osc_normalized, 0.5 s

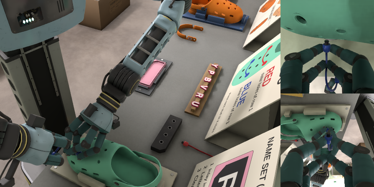R 455 -180 196, -21 53 -82, -93 -37 0, 6, tips 19 -8 129, 19 14 131, -19 4 130, -19 -5 130. L 433 -137 113, 11 -86 -50, 99 7 11, 6, tips 19 10 129, 19 -12 130, -19 -7 131, -19 3 131. Base. Camera 853 -295 718, -53 48 -69, 67 74 0

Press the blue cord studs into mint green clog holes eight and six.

[0.000, 0.000, 0.000, 0.000, 0.000, 0.000, 1.00, 0.000, 0.000, 0.000, 0.000, 0.000, 0.000, 0.000, 0.000, 0.000, 0.000, 0.000, 0.000, 0.000, 0.015, -0.034, 0.000, 0.000, 0.000, 1.00, 0.000, 0.000, 0.000, 0.000, 0.000, 0.000, 0.000, 0.000, 0.000, 0.000, 0.000, 0.000, 0.000, 0.000, 0.000]
